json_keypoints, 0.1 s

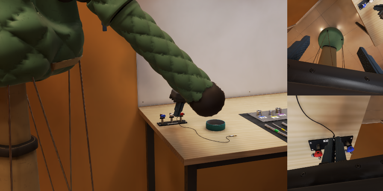R 673 -214 67, -4 30 -95, -90 41 17, 4. L 542 37 470, 0 0 -100, 0 -100 0, 110. Camera -821 -1102 611, 78 57 -25, 58 -81 -3
{"right": {"points": [677.6, -249.7, 181.1, 683.7, -218.7, 64.8, 662.4, -208.9, 68.7]}, "left": {"points": [542.6, 36.3, 590.0, 542.3, -28.5, 469.8, 542.2, 101.5, 470.1]}}

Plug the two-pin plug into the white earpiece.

{"right": {"points": [696.3, -236.2, 183.3, 684.9, -216.1, 65.2, 667.5, -207.6, 70.0]}, "left": {"points": [541.9, 36.4, 590.2, 541.8, -28.5, 470.2, 541.8, 101.5, 470.3]}}
